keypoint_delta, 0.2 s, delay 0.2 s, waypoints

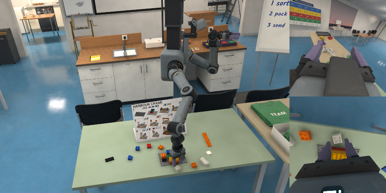R 149 1197 1166, 0 100 0, -90 0 -43, 43. L 747 592 1972, 91 -2 -42, -42 -3 -90, 94. Base. Camera 2014, -3 50 87, 100 6 0

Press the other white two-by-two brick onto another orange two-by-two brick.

R500508499500500499501500499 L500499499501501501501502502 B500500500
